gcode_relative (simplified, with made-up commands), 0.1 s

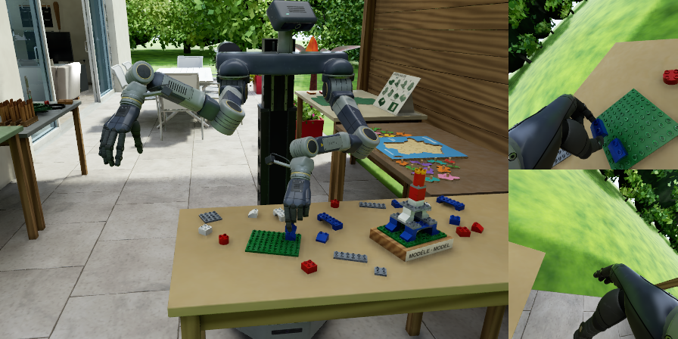R 562 -541 296, 0 0 -100, 91 -41 0, 96, tips 15 -12 123, 21 106 124, 4 106 125, -13 107 122, -28 104 102. L 600 -81 75, -1 0 -100, -93 36 1, 15, tips 15 -26 124, 15 -67 125, 7 -45 62, -10 -42 56, -22 -42 51. Base. Camera 1658 -324 632, -94 12 -33, 12 99 0

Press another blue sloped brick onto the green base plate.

T2 G91 G1 X3.2 Y-1.6 Z-8.8 A0.3 B0.2 C0.9 S0.1
